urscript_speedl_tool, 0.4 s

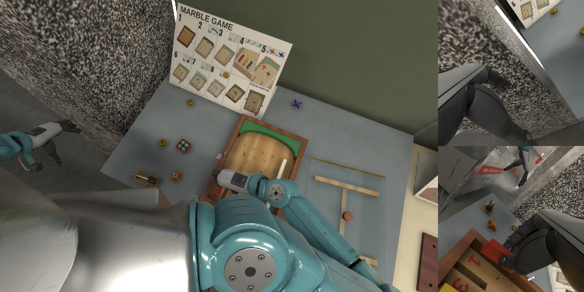R 19 710 178, -22 96 17, -87 -27 41, 7, tips 15 36 124, 21 57 126, 4 58 125. L -473 681 292, 0 100 0, -24 0 -97, 96, tips 15 12 123, 21 -106 124, 4 -106 125. Base. Camera 808, 1 92 40, 100 -1 0

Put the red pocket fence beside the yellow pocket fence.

speedl(in_tool([0.025, -0.050, 0.064, -0.01, 0.00, 0.00]), a=5) # right
rq_move(255) # right
set_thumb([0.000, 0.000, 0.000]) # right
set_index([0.000, 0.000, 0.000]) # right
set_middle([0.000, 0.000, 0.000]) # right
speedl(in_tool([0.000, 0.000, 0.000, 0.00, 0.00, 0.00]), a=5) # left
rq_move(0) # left
set_thumb([0.000, 0.000, 0.000]) # left
set_index([0.000, 0.000, 0.000]) # left
set_middle([0.000, 0.000, 0.000]) # left
set_base([0.000, 0.000, 0.000])
